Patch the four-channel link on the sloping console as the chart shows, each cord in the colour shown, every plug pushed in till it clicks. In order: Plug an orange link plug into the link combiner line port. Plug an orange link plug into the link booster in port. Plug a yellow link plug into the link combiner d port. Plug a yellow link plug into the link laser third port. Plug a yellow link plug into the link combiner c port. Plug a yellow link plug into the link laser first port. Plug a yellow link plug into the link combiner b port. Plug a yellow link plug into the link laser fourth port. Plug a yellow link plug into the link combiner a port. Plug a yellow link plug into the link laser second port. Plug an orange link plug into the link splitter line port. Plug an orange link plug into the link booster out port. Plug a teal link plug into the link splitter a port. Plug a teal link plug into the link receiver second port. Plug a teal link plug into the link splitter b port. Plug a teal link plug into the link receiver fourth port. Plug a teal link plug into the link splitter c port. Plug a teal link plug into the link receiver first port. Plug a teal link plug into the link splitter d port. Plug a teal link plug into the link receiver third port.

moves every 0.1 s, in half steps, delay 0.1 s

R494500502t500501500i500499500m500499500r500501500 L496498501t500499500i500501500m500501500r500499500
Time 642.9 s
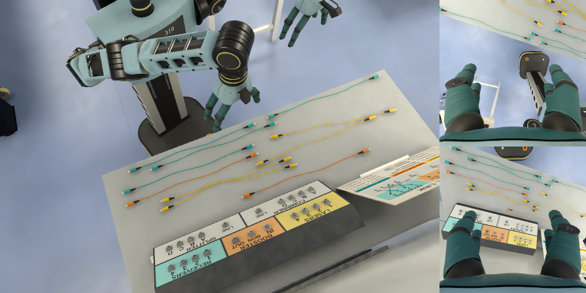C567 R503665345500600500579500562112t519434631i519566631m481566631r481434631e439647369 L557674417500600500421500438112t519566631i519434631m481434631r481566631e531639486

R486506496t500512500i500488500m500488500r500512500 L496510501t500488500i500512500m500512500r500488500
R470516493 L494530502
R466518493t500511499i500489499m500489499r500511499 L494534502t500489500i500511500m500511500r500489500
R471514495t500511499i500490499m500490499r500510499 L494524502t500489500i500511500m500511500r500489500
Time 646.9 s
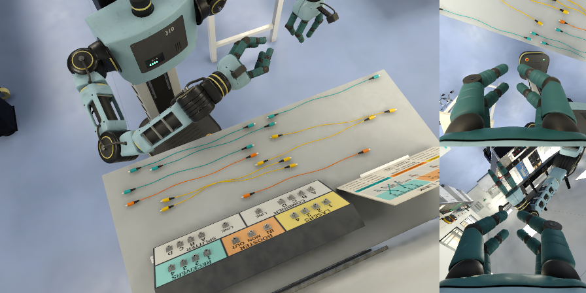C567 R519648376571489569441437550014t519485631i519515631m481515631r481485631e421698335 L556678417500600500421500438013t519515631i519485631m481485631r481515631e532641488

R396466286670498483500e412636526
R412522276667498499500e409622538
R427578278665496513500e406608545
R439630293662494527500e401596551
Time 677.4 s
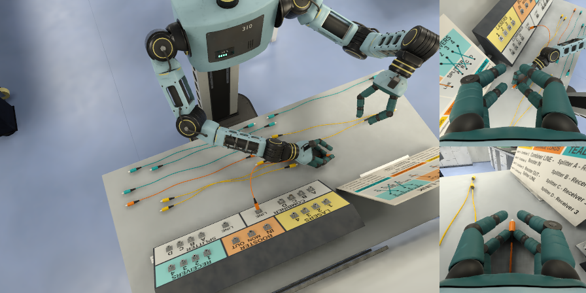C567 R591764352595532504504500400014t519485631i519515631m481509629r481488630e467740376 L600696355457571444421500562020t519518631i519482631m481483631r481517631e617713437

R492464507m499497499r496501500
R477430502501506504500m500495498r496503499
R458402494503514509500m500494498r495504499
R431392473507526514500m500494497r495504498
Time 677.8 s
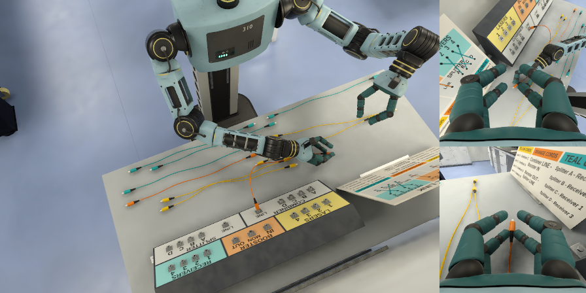C567 R590758352594534503503501400014t519485631i519515631m481508629r481487630e465739374 L600696355457571444421500562020t519518631i519482631m481483631r481517631e617713437

R410394453511536519500m500494497r495505498
R394402437512546523500m500494497r495505498
R387408429515550526500r495505498
R383414426515552526500
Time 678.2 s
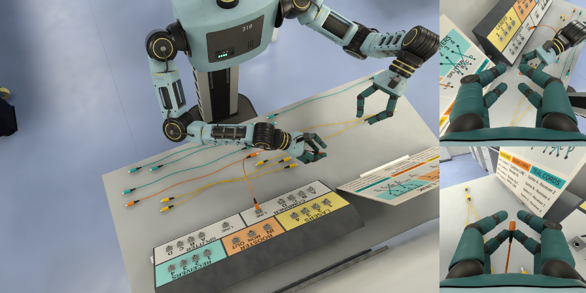C567 R578743346590542490487505401014t519485631i519515631m481507629r481487630e457739371 L600696355457571444421500562020t519518631i519482631m481483631r481517631e617713437

R381418425516552528500
R380420423514552529500e479458458
R380420421514552529500e486448452
R381422420515554531500
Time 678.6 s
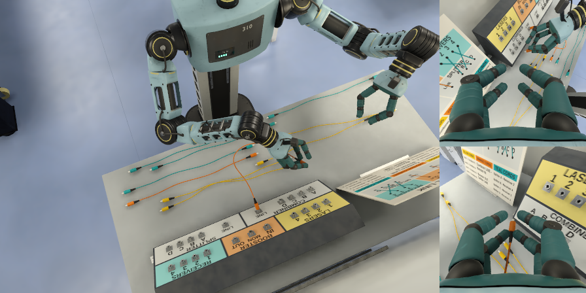C567 R559730334577557471459509409014t519485631i519515631m481507629r481487630e451735367 L600696355457571444421500562020t519518631i519482631m481483631r481517631e617713437

R381422420517554530500
R382426416517554530500
R384432411519556531500
R390442403520558533500
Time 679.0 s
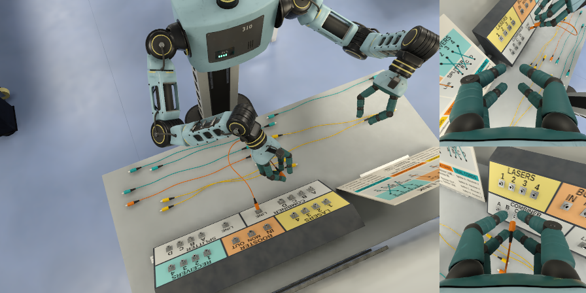C567 R537717318553572455430507429014t519485631i519515631m481507629r481487630e450726359 L600696355457571444421500562020t519518631i519482631m481483631r481517631e617713437

R400460395522558533500
R437500393522550526500e528430471
R475540398520540521500
R502556419515528514500
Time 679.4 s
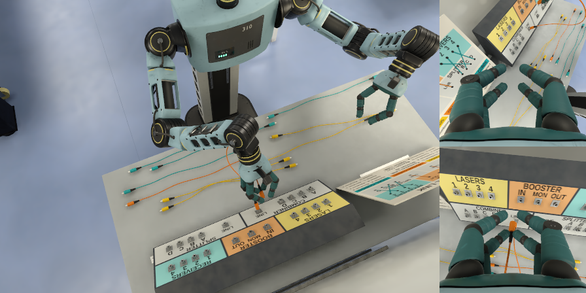C567 R523713301526585453412501453014t519485631i519515631m481507629r481487630e453714353 L600696355457571444421501562020t519518631i519482631m481483631r481517631e617713437

R511554441510518509500
R508534468
R504518486
hold
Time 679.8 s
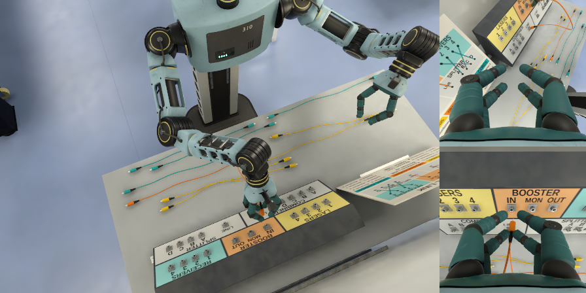C567 R525721291517589457407499463014t519485631i519515631m481507629r481487630e459710352 L600696355457571444421500562020t519518631i519482631m481483631r481517631e617713437

hold
hold
hold
hold
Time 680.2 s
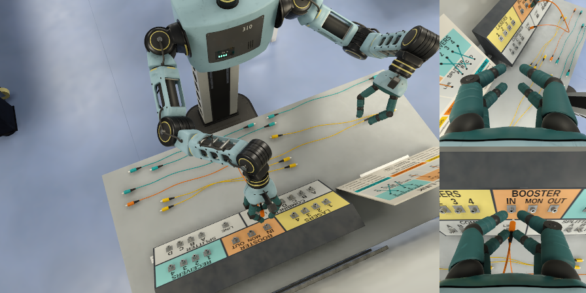C567 R525721291517588456407499463014t519485631i519515631m481507629r481487630e460710352 L600696355457571444421500562020t519518631i519482631m481483631r481517631e617713437

hold
R499502498502498495500
R500506494504496492500
R501510489504494488500
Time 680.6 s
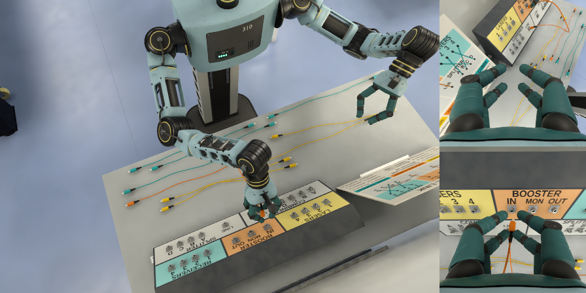C567 R525722291518588457407500462014t519485631i519515631m481507629r481487630e460710352 L600696355457571444421500562020t519518631i519482631m481483631r481517631e617713437

R500512487504494488500
R501512489504492488500
R501512489504492488500
R501514489
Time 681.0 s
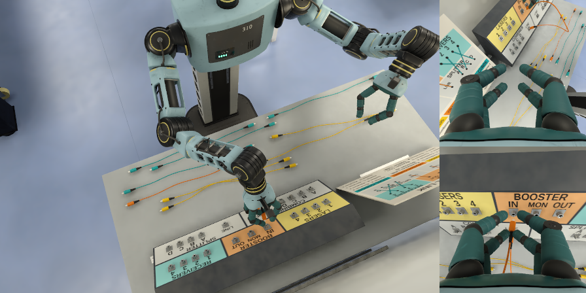C567 R526723289524588460409506459014t519485631i519515631m481507629r481487630e459711353 L600696355457571444421500562020t519518631i519482631m481483631r481517631e617713437

R502514487
R502512487
R504512488
R504512488
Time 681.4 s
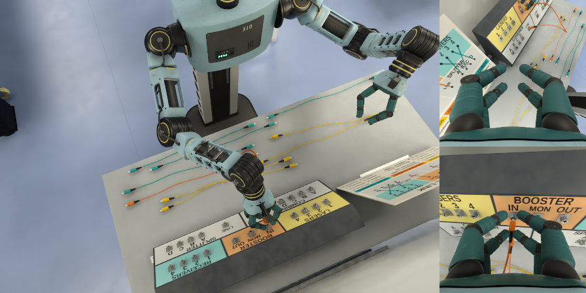C567 R526726287528588462410510457014t519485631i519515631m481507629r481487630e459712353 L600696355457571444421500562020t519518631i519482631m481483631r481517631e617713437

R504514488
R504516486
R503518484
R503518484m500497499
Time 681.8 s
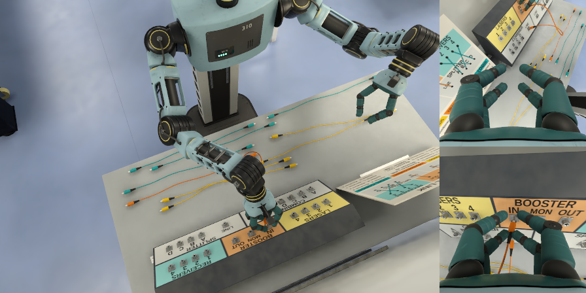C567 R527727286528588462410510457014t519485631i519515631m481505627r481485630e460711353 L600695355457571444421501562020t519518631i519482631m481483631r481517631e617713437

R501518485m500499500r500508498
R501518485m500500501
R499516485m500498500r500509498
R496508495
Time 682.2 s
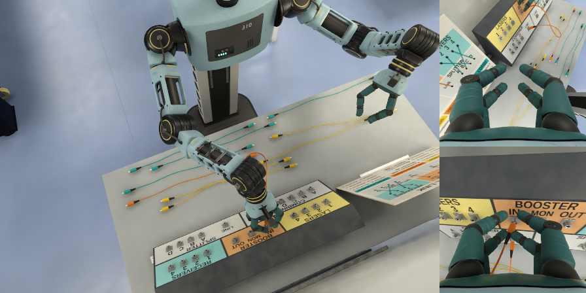C567 R528728285529588462410510457014t519485631i519515631m481504626r481484631e461710353 L600695355457571444421501562020t519518631i519482631m481483631r481517631e617713437

R492500503
R493500505
hold
R494500502
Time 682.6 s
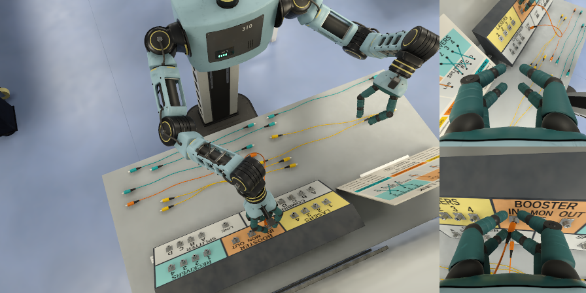C567 R527727285528588462410510457014t519485631i519515631m481504627r481484631e460711353 L600696354457571444421500562020t519518631i519482631m481483631r481517631e617713437

hold
Rm500496499
Rm500496498r500508497
Rm500495498r500509497
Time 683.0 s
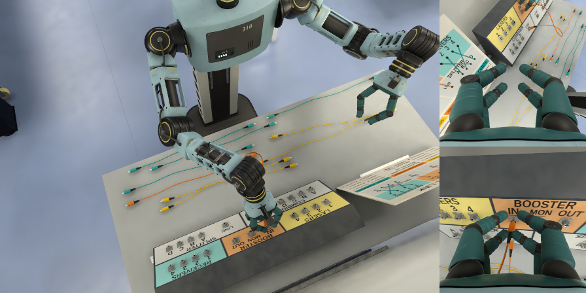C567 R527727285528588461410510457014t519485631i519515631m481505627r481485631e460712353 L600696355457571444421500562020t519518631i519482631m481483631r481517631e617713437

Rr500511496
R494494508
R489484518
R485472531497502499500
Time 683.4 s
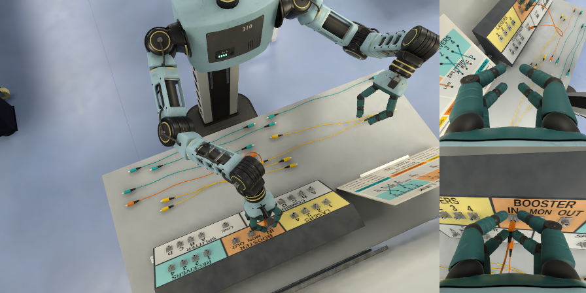C567 R527727286528588461410510457014t519485631i519515631m481506628r481486631e460712353 L600696355457571444421500562020t519518631i519482631m481483631r481517631e617713437

R481464538
R484470533m500494497r500507497
Rr500506497
hold
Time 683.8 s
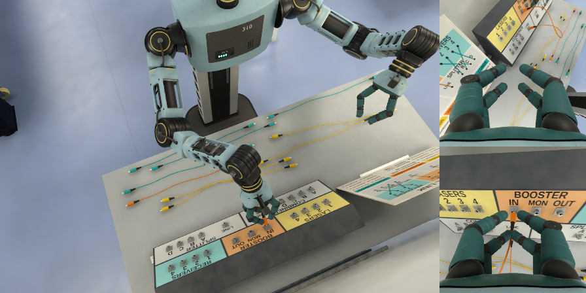C567 R524722291528587460410510458014t519485631i519515631m481503627r481492628e457713353 L600696355457571444421501562020t519518631i519482631m481483631r481517631e617713437

hold
R499498503
hold
hold
hold
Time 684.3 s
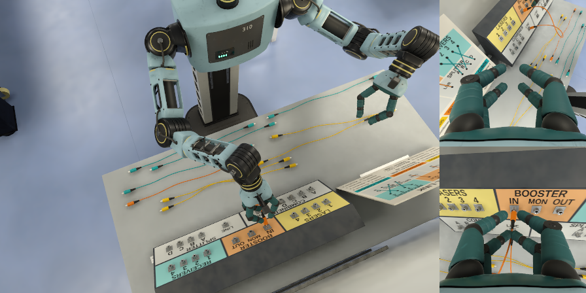C567 R524722291528587460410510458014t519485631i519515631m481503627r481491629e456713353 L600696355457571444421500562020t519518631i519482631m481483631r481517631e617713437

R501504497498502505500
R504506494497506510500
R507508491496508514500
R507508491495508517500
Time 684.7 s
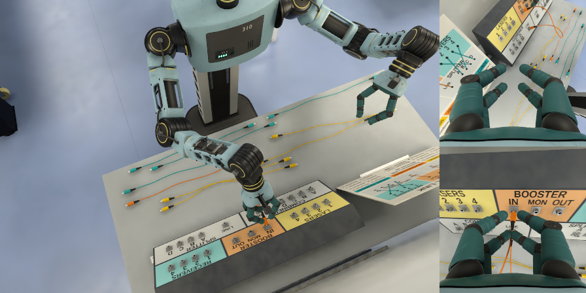C567 R525723290525588459409507459014t519485631i519515631m481503627r481491629e457713353 L600696355457571444421500562020t519518631i519482631m481483631r481517631e617713437

R506506494
hold
R498500501
hold
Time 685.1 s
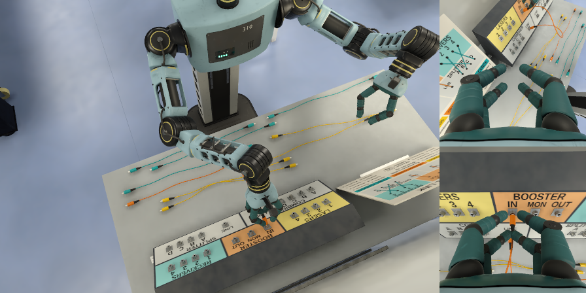C567 R526724289518588457408500462014t519485631i519515631m481503627r481491629e461711353 L600696355457571444421500562020t519518631i519482631m481483631r481517631e617713437

R496498501
hold
Rm500512504r500494502
Rr500493502
Rr500494502
Rm500505502
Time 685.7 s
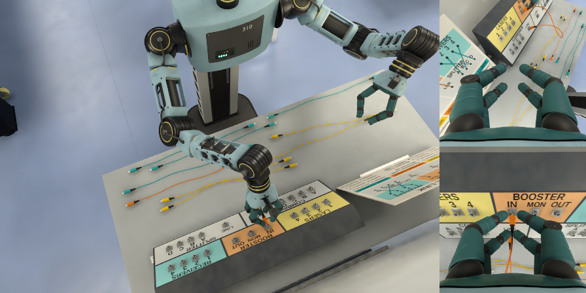C567 R526724289518588457408500462014t519485631i519515631m481510629r481488630e461711353 L600696355457571444421500562020t519518631i519482631m481483631r481517631e617713437

R498500501
R499504496
R500508494
R501508491
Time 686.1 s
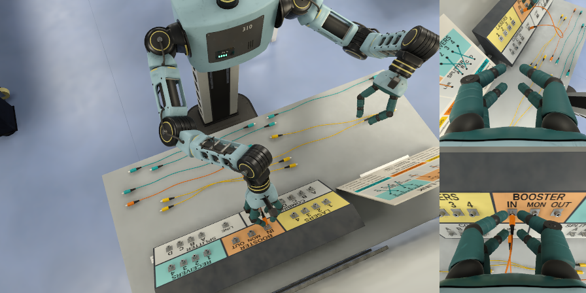C567 R526724289518588457408500462014t519485631i519515631m481515631r481485631e461711353 L600696355457571444421500562020t519518631i519482631m481483631r481517631e617713437

R501510491
R501508491500502500500
R502508493
hold
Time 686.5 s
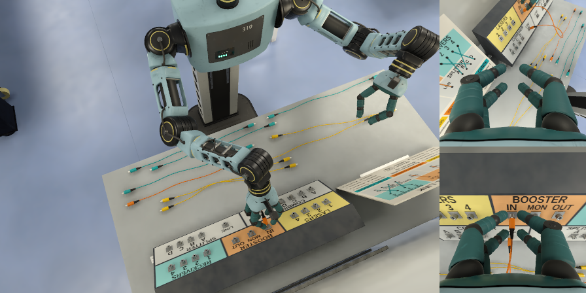C567 R526725287518588457408500462014t519485631i519515631m481515631r481485631e462710353 L600696355457571444421500562020t519518631i519482631m481483631r481517631e617713437

hold
hold
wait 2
R496498501m500484494r500515494
hold
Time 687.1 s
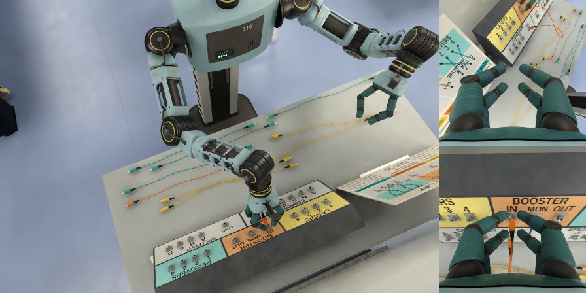C567 R527726286518588457407500463014t519485631i519515631m481515631r481485631e462710353 L600696355457571444421500562020t519518631i519482631m481483631r481517631e617713437

Rm500486494r500514494
Rm500487493r500514493
Rm500490494
Rm500493496r500509496
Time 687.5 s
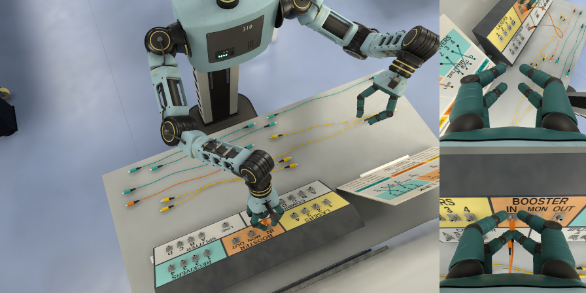C567 R527726286518588457407500463014t519485631i519515631m481504628r481495627e462710353 L600696355457571444421500562020t519518631i519482631m481483631r481517631e617713437

Rr500508496
Rm500493496
Rr500508496
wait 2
Rm500509503r500491503
Rm500510503r500490503
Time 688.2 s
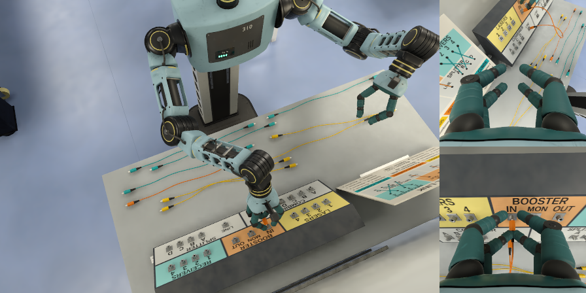C567 R527726286518588457407500463014t519485631i519515631m481506628r481494628e462710353 L600696355457571444421500562020t519518631i519482631m481483631r481517631e617713437

Rm500508503r500492503
Rr500495502
R497500503493500498500r500498501
R496502506485498494500
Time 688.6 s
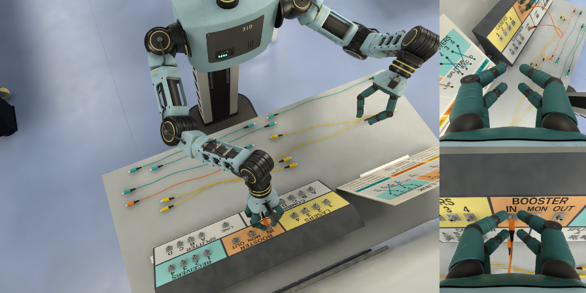C567 R527726286518588457407500463014t519485631i519515631m481515631r481485631e462710353 L600696355457571444421500562020t519518631i519482631m481483631r481517631e617713437

R496504508480498492500
R495504510478498491500
R494504508478500491500
R495504510480500492500
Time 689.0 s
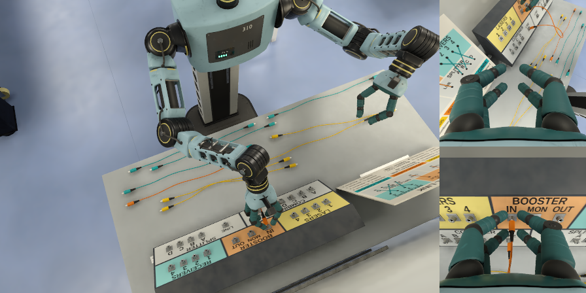C567 R527727287521583449407500462014t519485631i519515631m481515631r481485631e458715354 L600696355457571444421500562020t519518631i519482631m481483631r481517631e617713437

R496504508485500494500
R498502505
hold
hold
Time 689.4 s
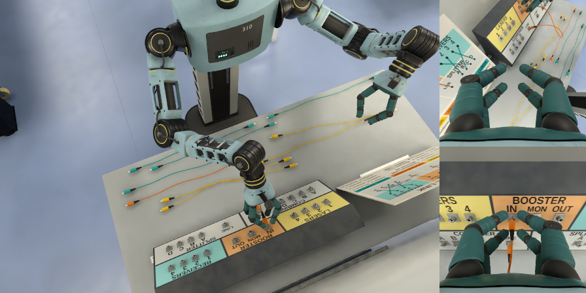C567 R526727288524577441407499462014t519485631i519515631m481515631r481485631e454719355 L600696355457571444421500562020t519518631i519482631m481483631r481517631e617713437

hold
hold
R499498498506500500500
R501496496511500502500
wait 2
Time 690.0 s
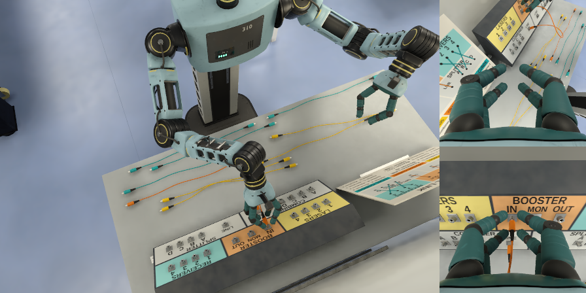C567 R527727287523579443408500462014t519485631i519515631m481515631r481485631e455718355 L600696355457571444421500562020t519518631i519482631m481483631r481517631e617713437

hold
hold
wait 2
Rm500492499r500509499
Rm500484494r500516494
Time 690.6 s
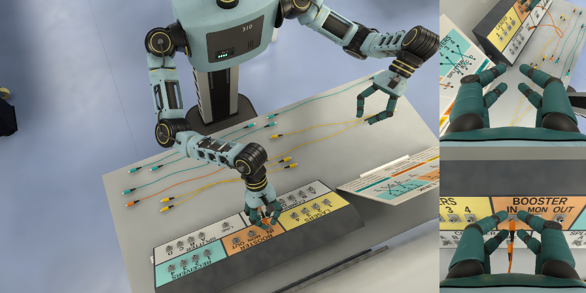C567 R527727287523580445407500462014t519485631i519515631m481515631r481485631e456717355 L600696355457571444421500562020t519518631i519482631m481483631r481517631e617713437

hold
Rm500485493r500515493
Rm500485493r500515493
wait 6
R497498503
hold
hold
R498498501506502504500
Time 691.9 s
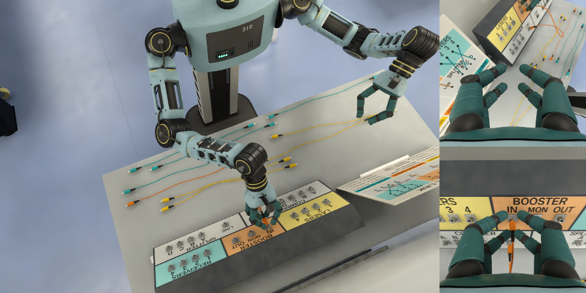C567 R527727287523580445408500462014t519485631i519515631m481509630r481490630e456717355 L600696355457571444421500562020t519518631i519482631m481483631r481517631e617713437

R499496498511502507500
R501494496516502509500
R502494495516502509500
R501496497513502508500
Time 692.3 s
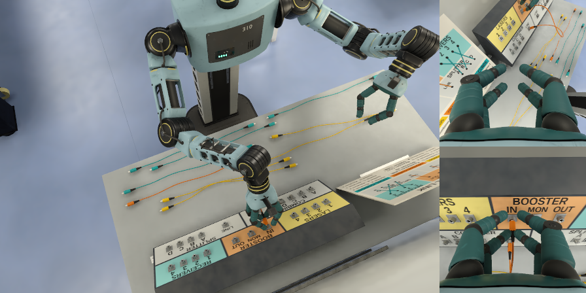C567 R527727287520584449407499463014t519485631i519515631m481509630r481490630e459715354 L600696355457571444421500562020t519518631i519482631m481483631r481517631e617713437

R501498497
R501502496
R499508492
R501510489
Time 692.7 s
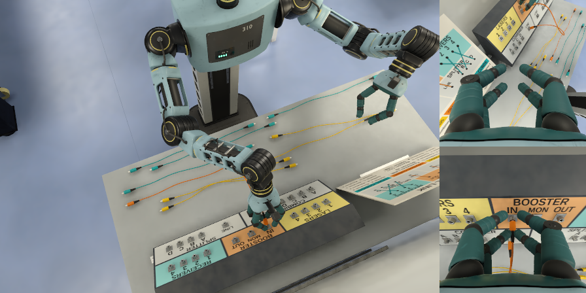C567 R527727286516587454407498463014t519485631i519515631m481509630r481490630e463711353 L600696355457571444421501562020t519518631i519482631m481483631r481517631e617713437

R502514487
R504514486
R504514486
hold
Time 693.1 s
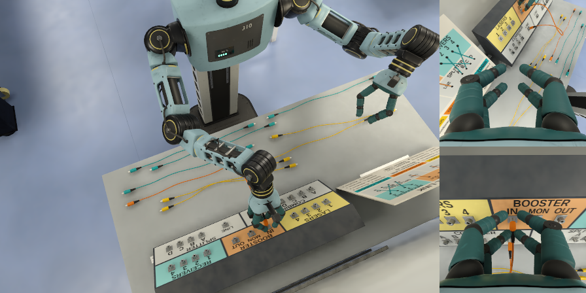C567 R528727285516587454407498463014t519485631i519515631m481509630r481491630e464710353 L600695355457571444421501562020t519518631i519482631m481483631r481517631e617713437

hold
R498506494m500488495r500512495
R494500502
R495498504
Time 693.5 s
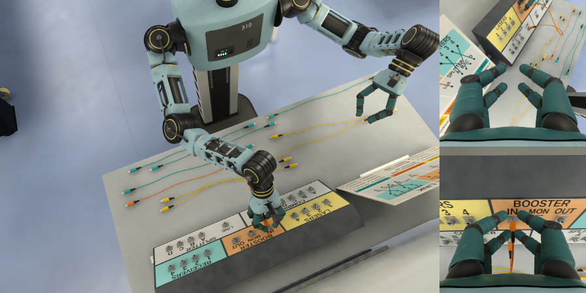C567 R528727285516588454407498463014t519485631i519515631m481510630r481491630e464710353 L600695355457571444421501562020t519518631i519482631m481483631r481517631e617713437

hold
hold
hold
hold
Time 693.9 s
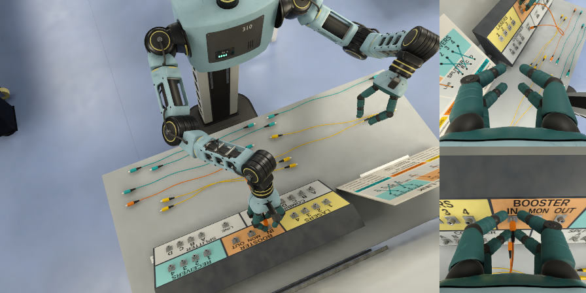C567 R528727286516587454407498463014t519485631i519515631m481510630r481490630e463711353 L600696355457571444421500562020t519518631i519482631m481483631r481517631e617713437

hold
Rm500494498r500506498
R496498501m500500499r500500499
Rt500498500i500502500m500502500r500498500
Ri500504500m500503500r500497500
Rt500498500
hold
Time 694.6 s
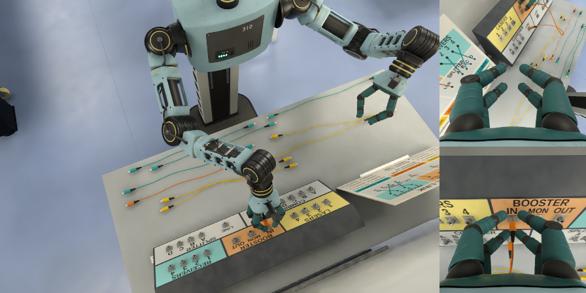C567 R528727286516587454407498464016t519484631i519516631m481512630r481488630e463711353 L600696355457571444421500562020t519518631i519482631m481483631r481517631e617713437

hold
Rm500503500r500497500
R495488510m500504501r500496501
R489466523e488492496
R480436545497496499500m500503501
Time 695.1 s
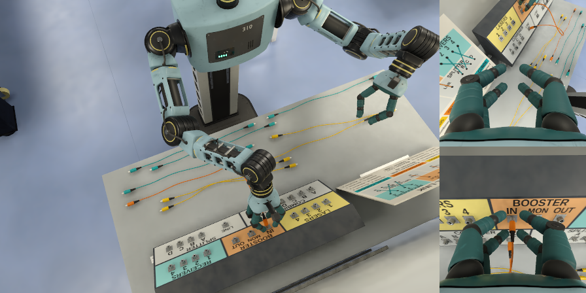C567 R527727286516587454407498464020t519483631i519518631m481515630r481485630e463711353 L600696355457571444421500562020t519518631i519482631m481483631r481517631e617713437

R469406568494488496500i500499500r500498500
R463386589489476493500
R458380605486462490500e444498492
R469396619483446487500e425494492
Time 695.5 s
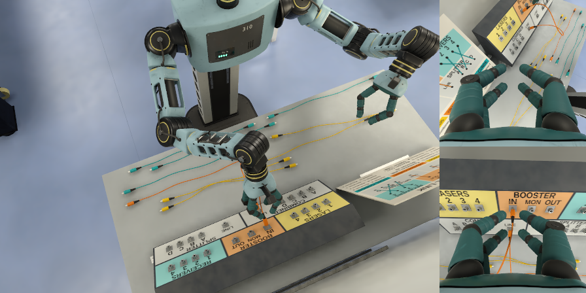C567 R524714295521585452409499458019t519483631i519518631m481517631r481482631e457711352 L600696355457571444421500562020t519518631i519482631m481483631r481517631e617713437

R488428637483432482500e410500497
R514466650486418479500e420522509
R533500658491410475500e440548523
R548524657495406474500e461566533
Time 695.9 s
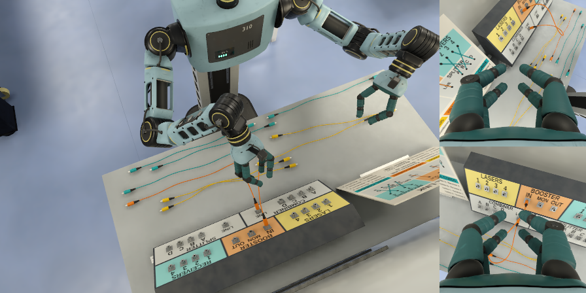C567 R522700315544577454428500431019t519483631i519518631m481518631r481482631e444712352 L600696355457571444421500562020t519518631i519482631m481483631r481517631e617713437

R559538651497406472500
R564546647498408471500
R567552646500412470500
R571556643502418470500
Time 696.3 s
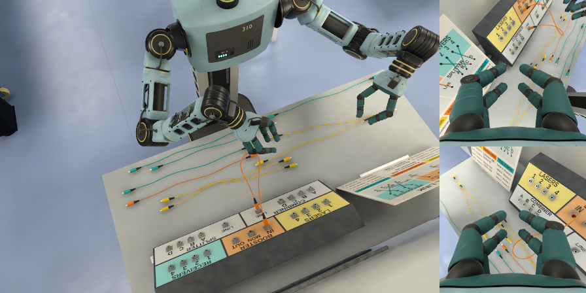C567 R532705340571568482472505404019t519483631i519518631m481518631r481482631e439723357 L600696355457571444421500562020t519518631i519482631m481483631r481517631e617713437

R574562640504426469500
R576568634503436467500
R580578627503448467500
R582590615503462465500
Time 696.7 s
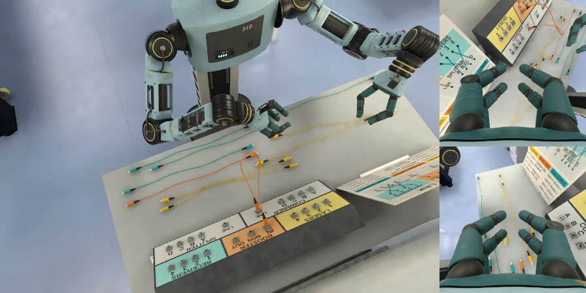C567 R544715363582555516514506401019t519483631i519518631m481518631r481482631e442734366 L600696355457571444421500562020t519518631i519482631m481483631r481517631e617713437

R587604603501476466500
R579616587500494468500
R567628570497510473500
R545622550497524480500
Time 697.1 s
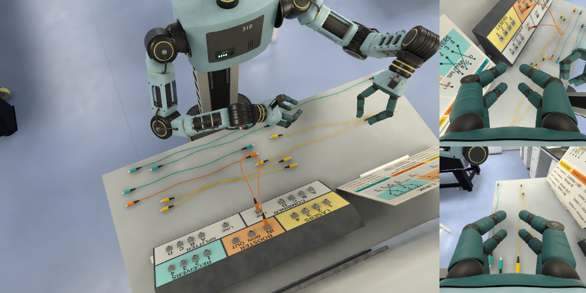C567 R556728379586542530531504405019t519483631i519518631m481518631r481482631e445745378 L600696355457571444421500562020t519518631i519482631m481483631r481517631e617713437

R524604532498532488500
R507572519498530494500
R499542509
hold
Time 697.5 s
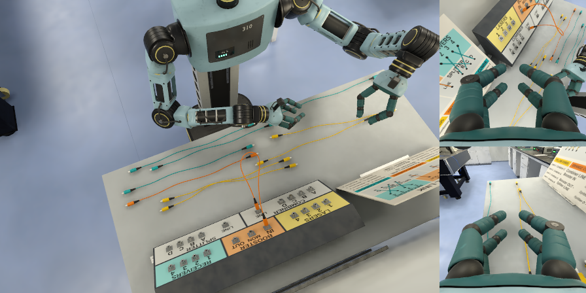C567 R564748386593533517518500402019t519482631i519518631m481518631r481482631e441753393 L600696355457571444421500562020t519518631i519482631m481483631r481517631e617713437

R498506501
hold
hold
B500499500
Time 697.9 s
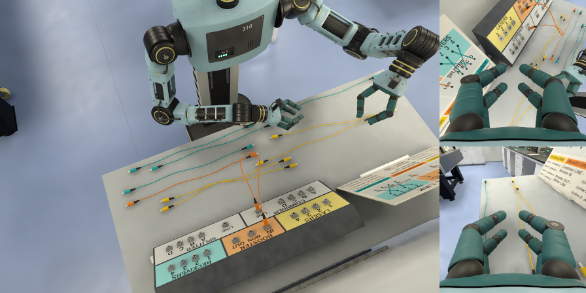C567 R564750386594532513514499401019t519482631i519518631m481518631r481482631e441753396 L600696355457571444421500562020t519518631i519482631m481483631r481517631e617713437

B500490500
B500475500
B500461500
B501453500
